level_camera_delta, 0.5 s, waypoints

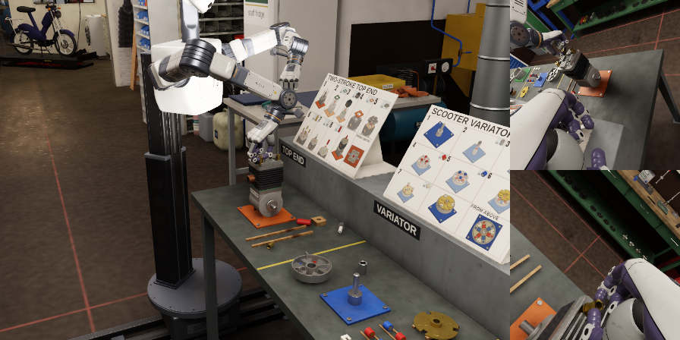R 17 572 1545, 0 100 1, -82 0 -58, 1, tips 18 38 105, 18 62 108, 7 45 62, -10 43 56, -22 42 51. L 124 466 2007, 0 100 0, 36 0 93, 15, tips 17 -26 106, 17 -68 107, 7 -43 74, -10 -40 66, -22 -40 59. Base. Camera 787, 0 36 93, 100 1 0

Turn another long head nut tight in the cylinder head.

R500499496499360500509t500493500i500504499m500499502r500499502l500499501 L501500500500500500499t500500500i500500500m500500500r500500500l500500500 B500500500
